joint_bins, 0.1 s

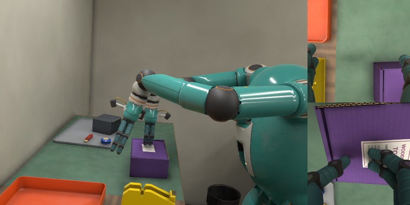R joints 82 28 -59 79 69 -102 -32, 512 -56 102, 3 -12 -99, -8 99 -13, 27, tips 0 -22 145, 12 22 147, -12 22 147. L joints 87 52 -66 86 -106 79 -37, 607 170 172, 34 -4 -94, 0 -100 4, 126, tips 0 75 145, 12 -74 147, -12 -74 147. Torso joints 474. Base. Camera 498 1186 548, 0 -97 -22, -100 -2 8

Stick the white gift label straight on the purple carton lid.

127 128 128 128 127 129 127 55 128 128 128 128 128 128 128 128 128 128 128 128 128 128 128 128 255 128 128 128 128 128 128 128 128 128 128 128 128 128
